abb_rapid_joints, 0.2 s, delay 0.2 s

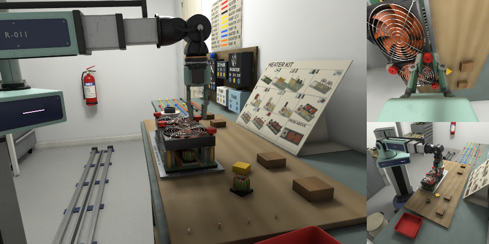R joints -48 92 71 64 0 -92 -80, 450 442 129, 0 0 -100, 79 62 0, 24. Torso joints 699. Base. Camera 829 -141 276, -58 78 -24, 81 59 -3
MoveAbsJ [-47.9,91.7,71.1,64.5,-0.1,-91.5,-80.4], vmax, fine, tool0;
g_MoveTo 23.6;
Set_torso [698.8];
Set_base [0.0,0.0,0.0];

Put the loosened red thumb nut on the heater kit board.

MoveAbsJ [-47.8,91.7,70.9,64.6,0.1,-91.6,-146.7], vmax, fine, tool0;
g_MoveTo 17.9;
